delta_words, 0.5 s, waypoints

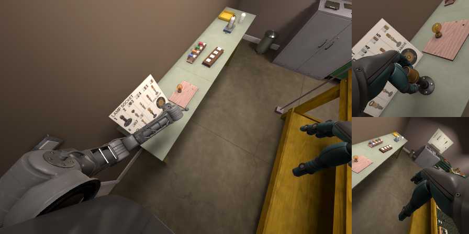R 300 280 49, 0 100 0, 57 0 82, 96, tips 15 -12 123, 21 106 124, 4 106 125, -13 107 122. L -45 763 390, 0 100 0, 50 0 -86, 52, tips 15 -13 124, 24 -80 125, 6 -80 126, -10 -40 66. Base. Camera 1747, 0 90 43, 100 0 0

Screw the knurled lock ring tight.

R right 0 tipaway 0 L right 1 down 1 cw 2 close 9t500495500i499505500m500505500r500500499 B500500500
